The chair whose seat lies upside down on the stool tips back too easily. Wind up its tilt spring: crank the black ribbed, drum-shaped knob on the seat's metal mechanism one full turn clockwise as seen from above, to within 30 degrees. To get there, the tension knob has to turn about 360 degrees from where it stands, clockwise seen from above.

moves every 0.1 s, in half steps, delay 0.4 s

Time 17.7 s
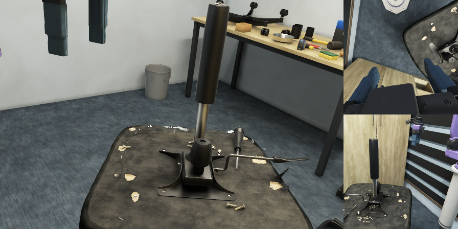C525 R466541389501600498538501592094e402460397

hold
R516506510503502495500
R542516523511504488500
R568528537515506487500
R588534547519506486500
R595538553520508492500
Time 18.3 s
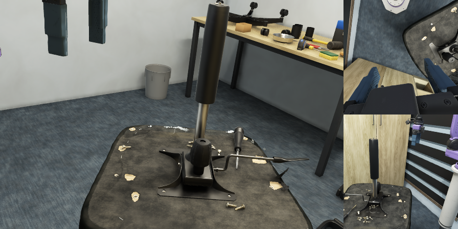C525 R466541390501600499538501592094e402460397

R597540551518508500500
R595542551517508508500
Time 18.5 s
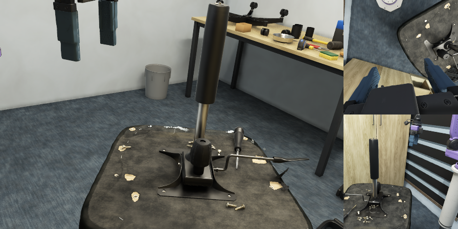C525 R472543393506600503540494592094e405460397

R594544549514506513467
R590546548508506518500
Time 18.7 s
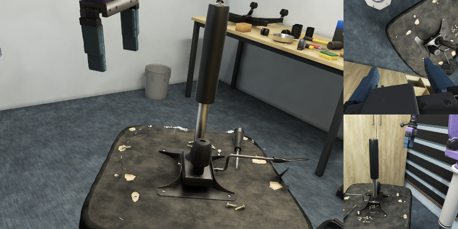C525 R482547398511599511542486590094e413461397

R588550545503506523500
R585554545499506526500
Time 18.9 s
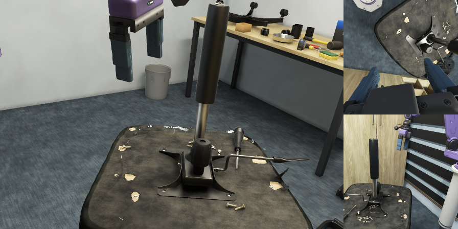C525 R493552404510598517545481587094e424464397

R581558544497508526500
R575562542495508522500
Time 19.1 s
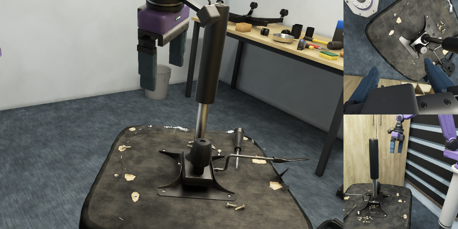C525 R500555408506598520547479586094e437469399

R569568539494508519500
R559574539494508517500
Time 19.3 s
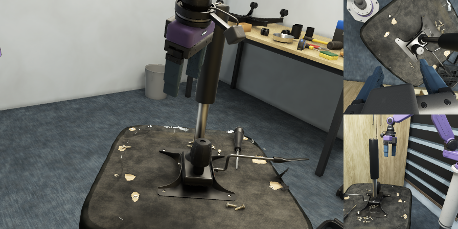C525 R512562414495597522552484584063e451476402

R549586541497510514500
R535586538500512510500
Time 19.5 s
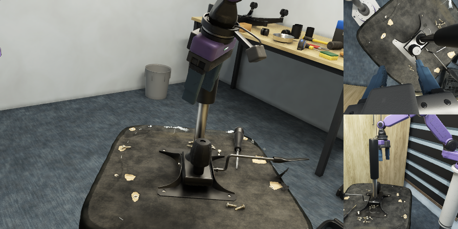C525 R521569419486597521555491583061e464486406

R517568526503510505500
R505542513504506501500
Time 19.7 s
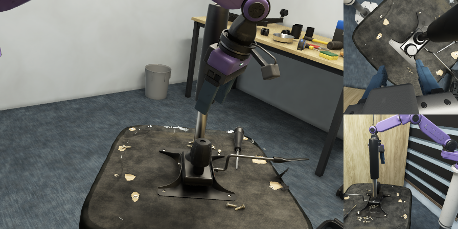C525 R528577424479596519558497581061e474498410

R503518507
hold
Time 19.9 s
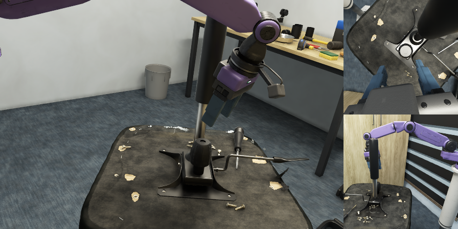C525 R533587428474595519562501579061e482510414

hold
hold
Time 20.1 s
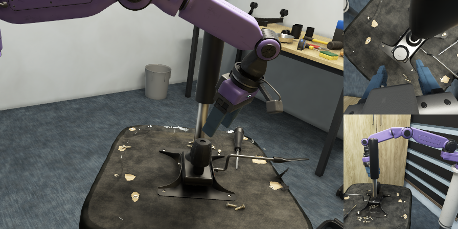C525 R534593430473594521564501577061e485519417

R496512501500498500500
R491526502500496500500
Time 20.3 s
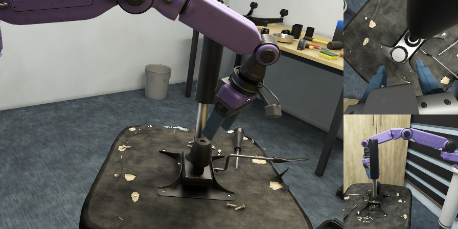C525 R534594431474594522565500576061e485520417

R489538506500492500500
R486544507500490500500
R487548512500488498500
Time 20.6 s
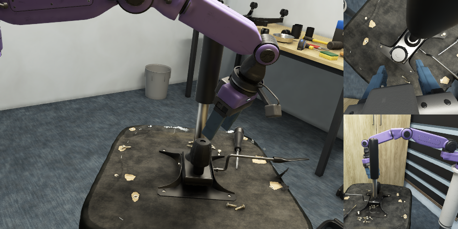C525 R534594431474594522565500576061e485520417

R487548512500488498500
R486546509500488500500
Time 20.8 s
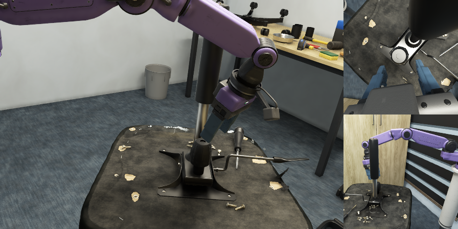C525 R533597431473594522563500577061e485521417

R486546509500488500500
R490536508500490500500
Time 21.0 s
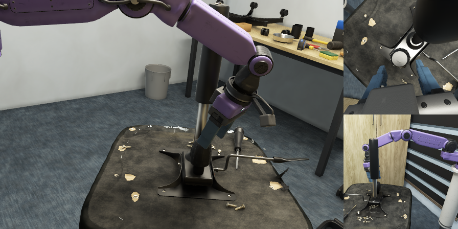C525 R532602432472594521560500580061e485523418

R493522505500492500500
R498510502
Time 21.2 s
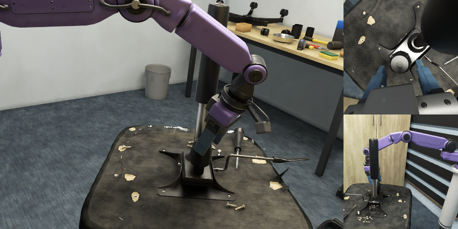C525 R530607433472594519556500583061e485525419

hold
hold
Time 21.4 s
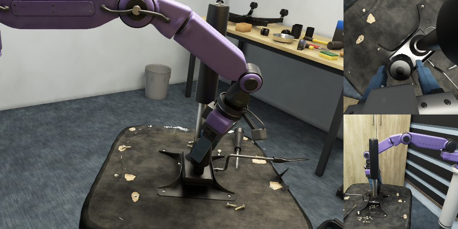C525 R529612434471594518553500585061e486528420

R500500500500500500477
hold
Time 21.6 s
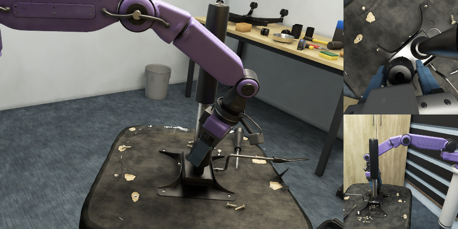C525 R528615435471594517550500587061e486529420

hold
hold
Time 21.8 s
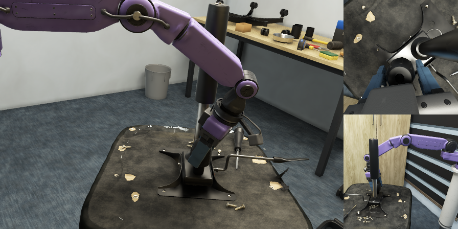C525 R528616435471594517550500587061e486530421

hold
hold
hold
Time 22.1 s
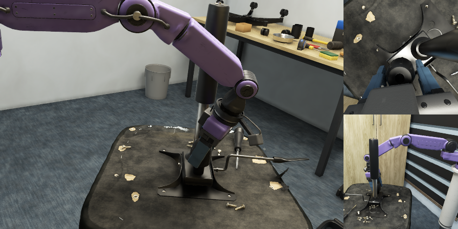C525 R528616435471594517550500587056e486530421

hold
R500498500500514500500
R502498500500530500500
R502498500500544500500
R502498500500554500500
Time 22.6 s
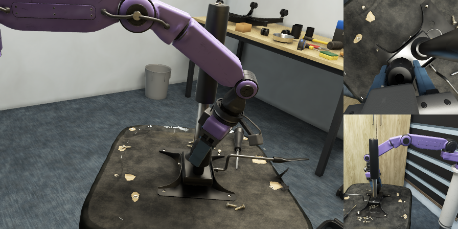C525 R528616435471594517550500587051e486530421

R502498500500558500500
R502498500500556500500
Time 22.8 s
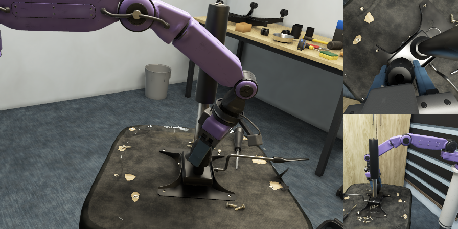C525 R528616435471594518552500585051e486529420

R502498500500556500500
R502498500500558500500
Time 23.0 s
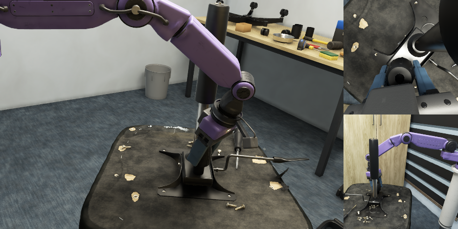C525 R528616435475594523568500573051e485527419

R502498500500558500500
R502498500500556500500e486476487
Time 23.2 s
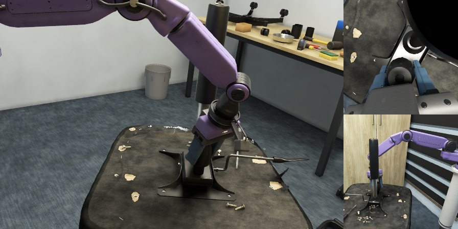C525 R528616435481594528582500557051e485523417

R502498498500556500500e486476491
R502498498502556500500
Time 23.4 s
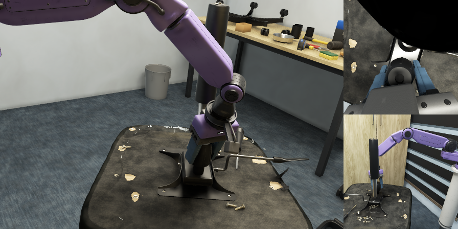C525 R528616435485594530590500544051e484520416

R502498498500558500500
R502498498500558500500
